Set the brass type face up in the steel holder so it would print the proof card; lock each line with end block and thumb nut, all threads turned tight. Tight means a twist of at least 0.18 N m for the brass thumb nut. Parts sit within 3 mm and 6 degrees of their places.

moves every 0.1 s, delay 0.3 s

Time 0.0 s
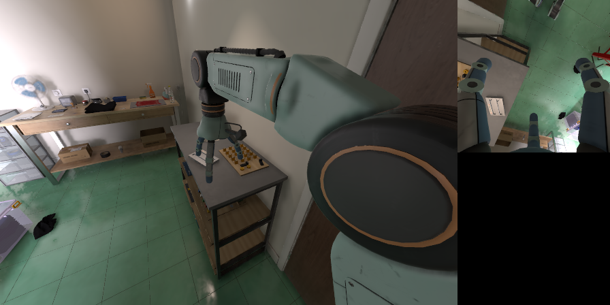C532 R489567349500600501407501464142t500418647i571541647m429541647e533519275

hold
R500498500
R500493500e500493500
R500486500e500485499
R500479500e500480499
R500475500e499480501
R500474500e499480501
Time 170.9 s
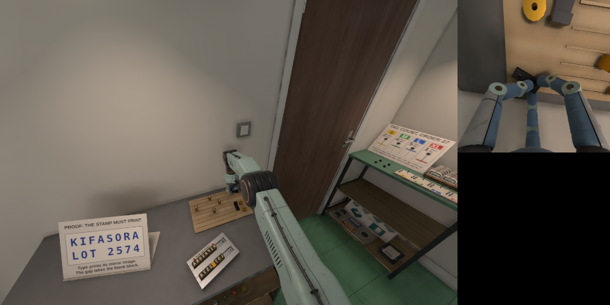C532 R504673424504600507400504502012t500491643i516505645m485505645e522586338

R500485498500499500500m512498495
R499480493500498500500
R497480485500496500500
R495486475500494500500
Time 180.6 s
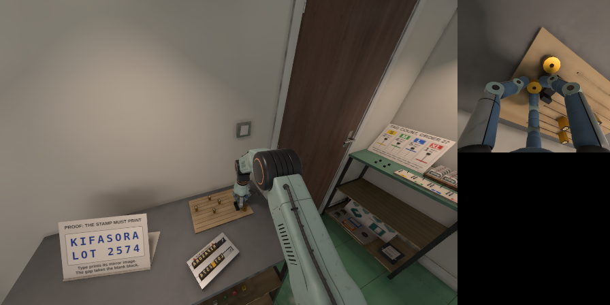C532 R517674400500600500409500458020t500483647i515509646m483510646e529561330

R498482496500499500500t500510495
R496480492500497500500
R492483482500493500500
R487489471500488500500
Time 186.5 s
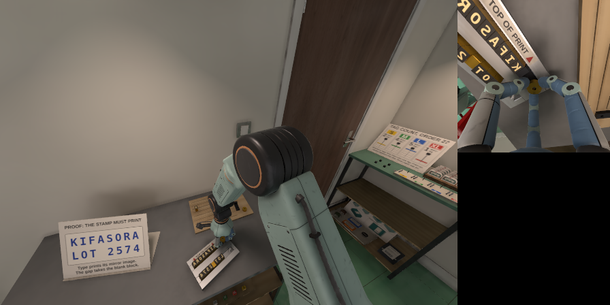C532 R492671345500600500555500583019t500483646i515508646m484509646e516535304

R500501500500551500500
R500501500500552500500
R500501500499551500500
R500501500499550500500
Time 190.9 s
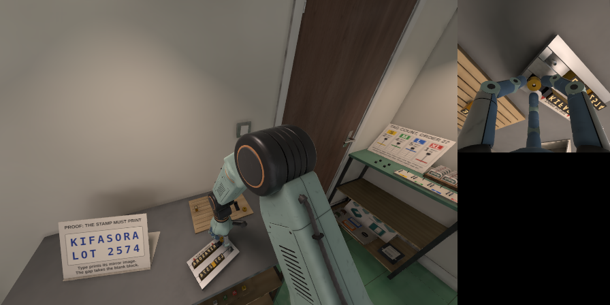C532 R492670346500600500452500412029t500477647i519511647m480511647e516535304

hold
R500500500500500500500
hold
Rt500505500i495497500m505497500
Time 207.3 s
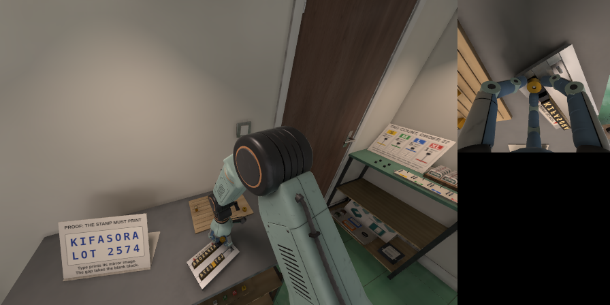C532 R492671346500600500463500407024t500480646i518510647m483510647e516536305

Rt500504498i492496496m507496496
Rt500507496i487492494m512493494
Ri488493495m511494495
R500500500500501500500i490494495
R500500500500505500500m510494495
R500500501500512500500
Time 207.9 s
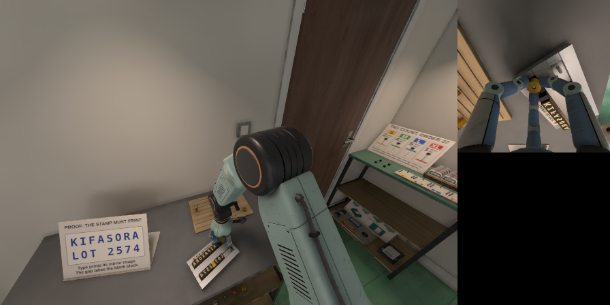C532 R492671346500600500463500407020t500482646i516509646m485509647e516536305

R500500501500526499500
R500500500500539499500
R500500500500547500500t500507497i488494494m511492494
R501500500500550500500t500509496i487493493m512491493
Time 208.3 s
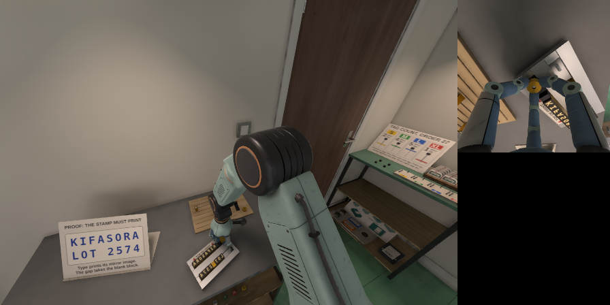C532 R492671346500600500445500416020t500483646i516509647m485510647e516536305

R501500500500552500500t500510496i485493493m513491493
R501500500500551500500
R501499500500552499500
R501500500500551499500
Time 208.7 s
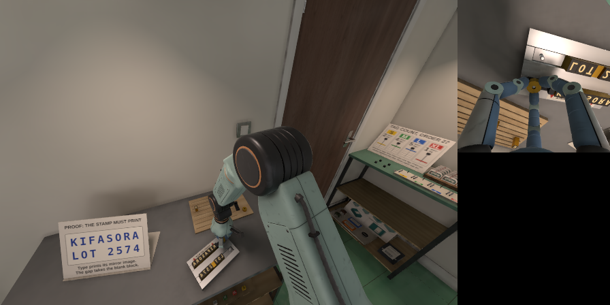C532 R492671346500600500403500474019t500483646i516509646m485509646e516536305

R500500500500552500500
R501500500500552500500
R501500500500551500500t500508496i488494494m510491494
R500500499500552499500t500509495i486493493m511490493
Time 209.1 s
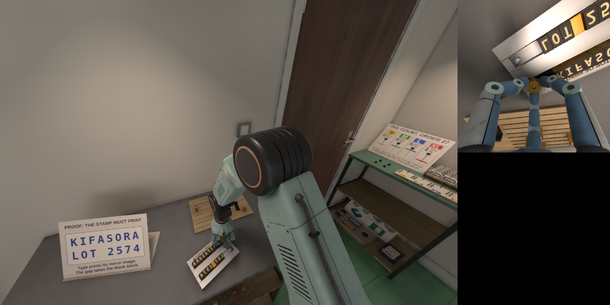C532 R492671346500600500418500557019t500483646i516509647m486509646e516536305

R500500499500552499500t500510495m512490493
R500500499500552500500
R500500499500552500500
R500500499500553500500
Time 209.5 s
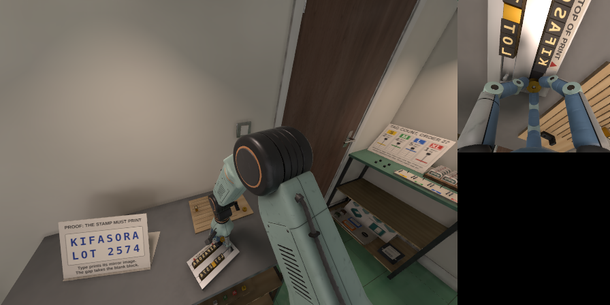C532 R492672346500600500472500596019t500482646i516509646m485509646e516536305

R500500499500551500500
R500500499500552500500
R500500499500552499500
R499499500500552499500
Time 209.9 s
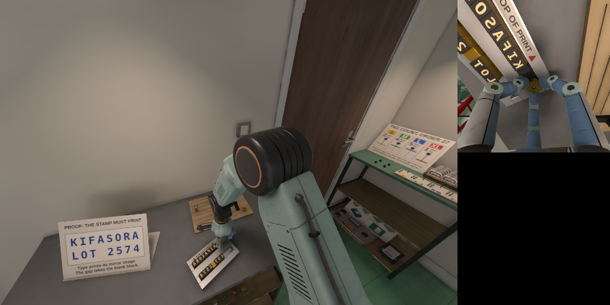C532 R492672346500600500546500589019t500483646i516509646m485509646e516536304

R499500500500551500500
R499500500500552500500
R499499500500551500500
R499500500500551500500
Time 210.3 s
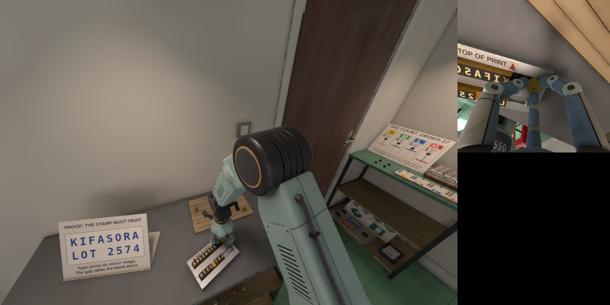C532 R492672346500600500595500531019t500483646i516509646m485509647e516536305

R499500500500550500500
R499499500500546500500
R500500500500532499500
R500500500500518499500
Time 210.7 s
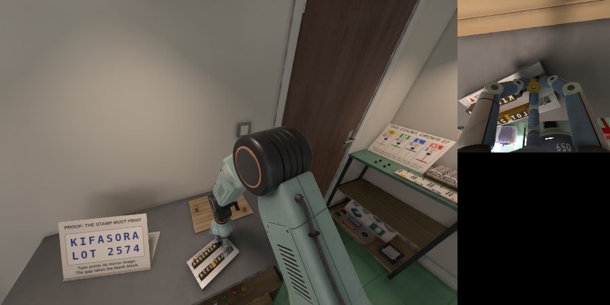C532 R492672346500600500590500457019t500483646i516509646m485509647e516536305

R499499500500508500500t500508496i489493494m510491494
Rt500507497i491494496m508493495
Ri490494495m509492495
Rt500509496i488494494m510491494
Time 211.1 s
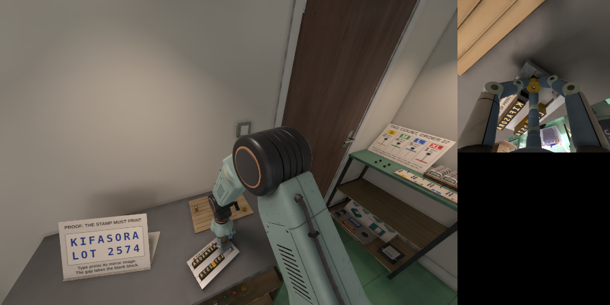C532 R492672345500600500571500430019t500482646i516509646m485508647e516536305

Rt500507497i491495496m508493496
R500499501t500502499i497498499m503498499
R500498501t500499500i501500500m499501500
R500497501t500497500i503501500m497501500
R500496501t500497500i503501500m497501500
R500496501500495500500
R500497500500487500500i501501500m499500499
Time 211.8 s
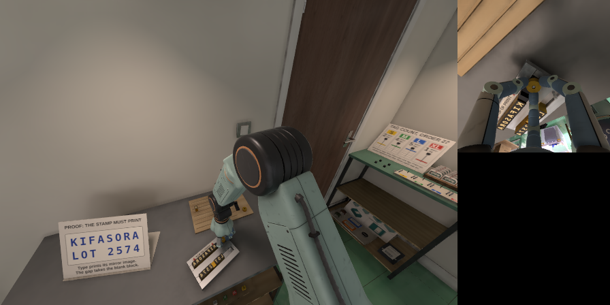C532 R492671346500600500572500430024t500480646i518510647m483510647e516535304

R500497499500472500500m499501499
R500498499500458500500t500499500
R500499500500450500500m499501500
R500499500500446500500
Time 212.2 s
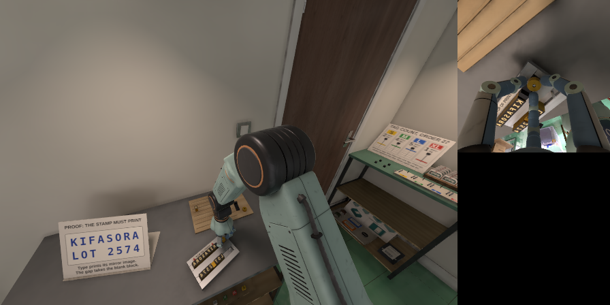C532 R492669346500600500581500441027t500478646i520511647m481510647e517535303

R500500500500445501500
R500500500500445501500
R500500500500444500500
R500500500500444500500
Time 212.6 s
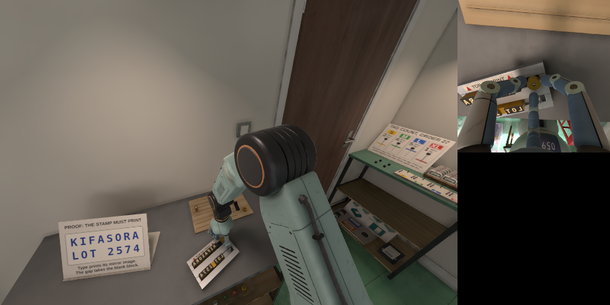C532 R492669346500600500599500512029t500477646i520511647m481511646e517534303

R500500500500445500500
R500500500500444500500
R500500500500444500500
R500500500499445500500
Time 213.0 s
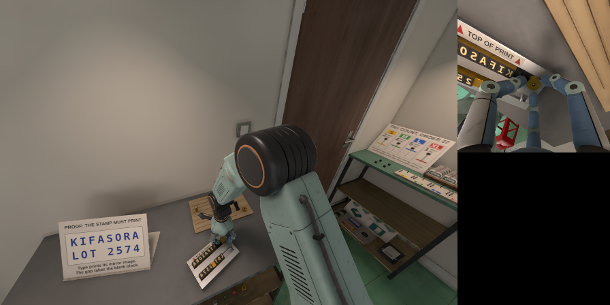C532 R492669346500600500558500581029t500477646i520511647m481511646e517534303

R500500500499445500500
R500500500500444501500
R500500500500444501500
R500500500500444500500
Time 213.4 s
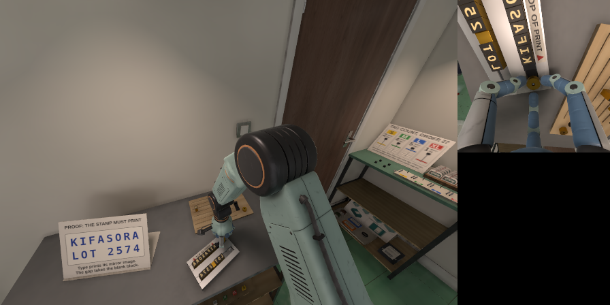C532 R492669346500600500469500595029t500477646i520511647m481511646e517534303

R500500500500444500500
R500500500500444500500
R500500500500445500500
R500500500500445500500
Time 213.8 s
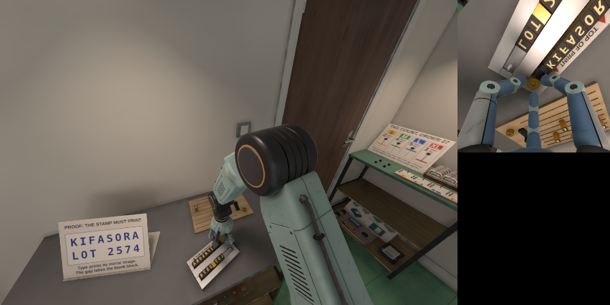C532 R492669346500600500414500550029t500477646i520511647m481511646e517534303

R500500500500444500500
R500501500500444500500
R500504500500447500500
R500505500500452501500
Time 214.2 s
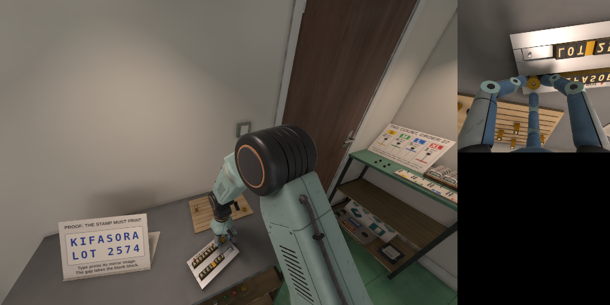C532 R492669346500600500408500461029t500477646i520511647m481511646e517534303

R500505500500465501500
R500504500500481500500
R500503500500491500500
hold
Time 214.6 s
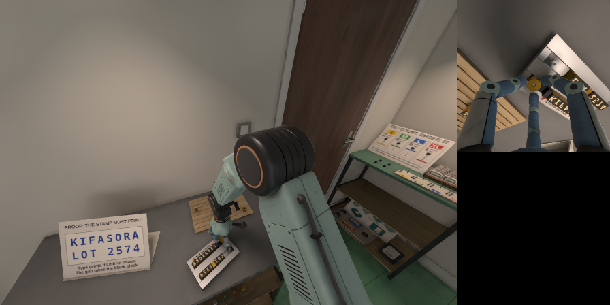C532 R492670346500600500450500414029t500477646i520511647m481511646e516535304

hold
hold
Rt500504500i495497499m504498500
hold
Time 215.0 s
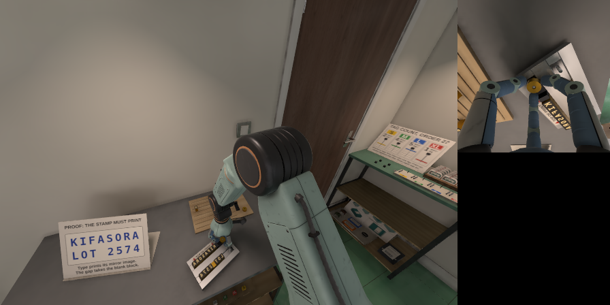C532 R492671346500600500460500408029t500478646i520511647m481511646e516536305

Rt500504500i495498500m504498500
Rt500499500i500501500m504498500
Rt500501500i499500500m501500500
Rt500505498i493496497m505497497
Rt500509497i489494495m509494495
Rt500507497i490495495m508495496
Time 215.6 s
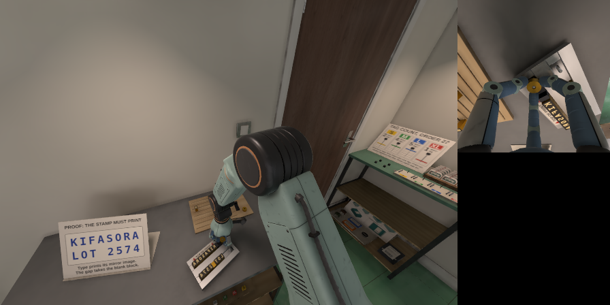C532 R492671346500600500460500408021t500481647i517509647m485509647e516536305

R500500500500503500500t500507497i490494495m509495496
R500500500500508500500
R500500500500520499500i490495495
R500500501500536499500
R500500501500547500500
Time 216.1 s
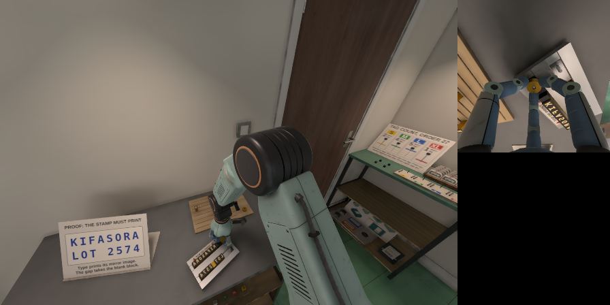C532 R492672346500600500452500412020t500482646i516508647m485509646e516536305

R500500500500553500500t500507497i488495495m509494495
R500500500500556500500t500508496i487495493m510493494
R500500500500555500500t500509496i485494493m511492494
R500499500500555500500t500510495m512492493
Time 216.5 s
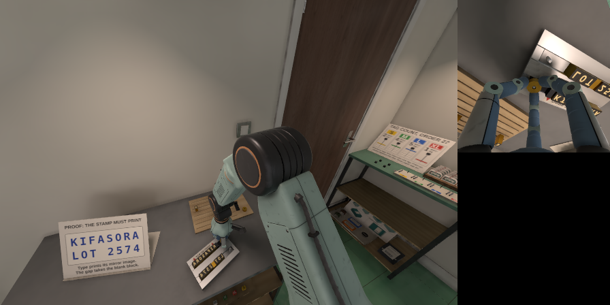C532 R492672346500600500406500465020t500482646i516508647m485509646e516536305

R500499501500556499500i485494493
R500500501500556499500t500508496i487496494m510494494
R500500500500556500500t500507497i488498495m508494496
R500500500501556500500t500509496i486498494m509493495
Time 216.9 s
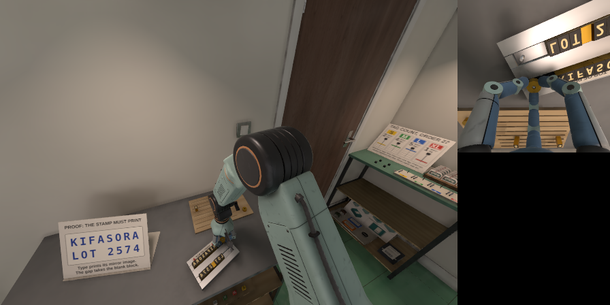C532 R492671346500600500406500535019t500482646i516507646m486509646e516536305

R500499500500556499500t500508497i488497495m508494496
R500499500500555499500t500509496i487496494m510494495
R500500501500556500500t500510496i486495494m512493494
R500499500500556500500i485494493m513493493
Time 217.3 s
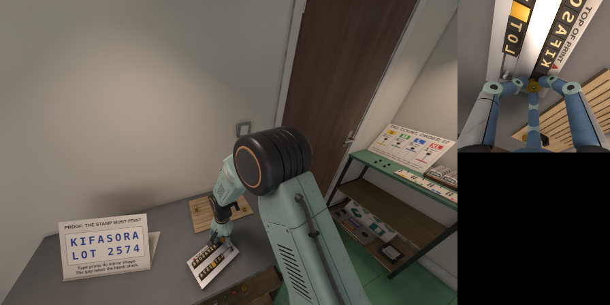C532 R492672346500600500463500593020t500482646i515509646m485508646e516536305

R501499500500555500500i486494493
R500500500500557500500t500510495
R500499500500556500500
R500499500500555499500
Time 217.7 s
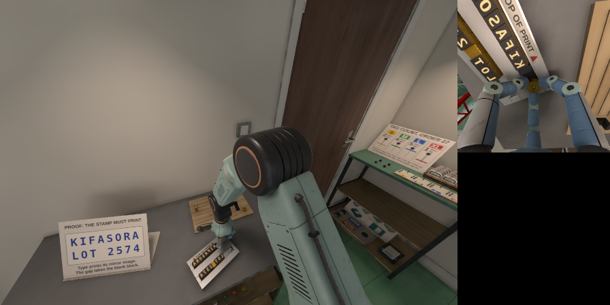C532 R492672346500600500543500590019t500482646i515509646m485508646e516536305

R500499500500555499500
R500499500500556500500
R500499500500557500500
R500499500500555499500
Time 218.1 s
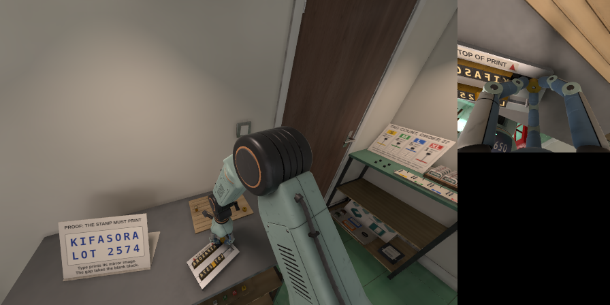C532 R492672346500600500596500530019t500482646i515508646m485509646e516536305

R500499500500552499500
R500499500500542500500
R500499500500527500500
R500499500500514500500t500508497i487497494m510493495
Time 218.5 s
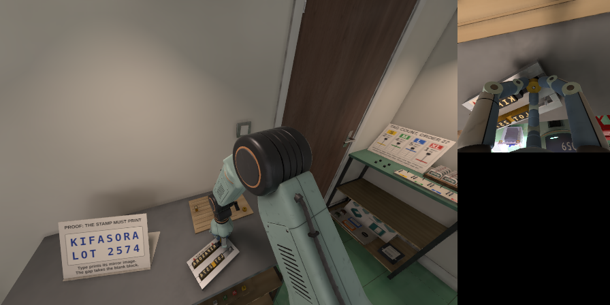C532 R492672346500600500587500451019t500482646i515508646m485509646e516536305

Rt500506497i489498495m508494495
hold
Rt500507497i488497495m509494495
Rt500508497i487496494m511493495
